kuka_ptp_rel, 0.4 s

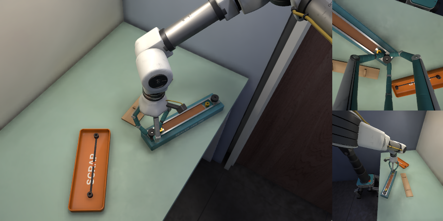R joints 94 44 -125 92 -88 57 152, 504 -214 55, 0 1 -100, 28 96 0, 25, tips 0 -20 199, 16 4 198, -15 15 200. Torso joints 421. Base. Camera 250 208 881, 26 -51 -82, -86 -51 5

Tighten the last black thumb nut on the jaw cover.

PTP_REL {A1 4.82, A2 2.18, A3 1.07, A4 5.11, A5 -0.04, A6 3.77, A7 -3.74}
GRIP(62.0)
SET_thumb({thumb_x 0.0, thumb_y -21.5, thumb_z 1.3})
SET_index({index_x 17.8, index_y 14.6, index_z 0.9})
SET_middle({middle_x -18.0, middle_y 5.9, middle_z 0.1})
